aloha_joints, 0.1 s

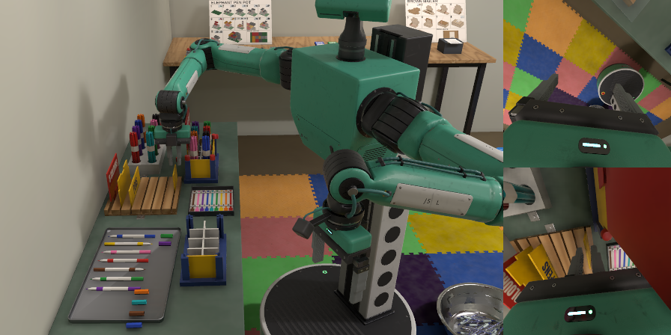R joints 84 67 -95 120 -97 83 -12, 479 -323 97, 0 0 -100, -92 40 0, 16. L joints 131 89 -118 113 96 -101 25, 436 515 250, 0 0 -100, 0 -100 0, 110. Torso joints 586. Base. Camera 879 1067 850, -39 -79 -48, -90 44 0
[2.287, 1.548, -2.063, 1.976, 1.675, -1.769, 0.434, 1.00, 1.472, 1.162, -1.649, 2.100, -1.692, 1.449, -0.211, 0.14, 0.586, 0.000, 0.000, 0.000]

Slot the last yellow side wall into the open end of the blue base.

[2.287, 1.547, -2.063, 1.976, 1.675, -1.769, 0.434, 1.00, 1.450, 1.158, -1.658, 2.094, -1.714, 1.428, -0.209, 0.14, 0.586, 0.000, 0.000, 0.000]
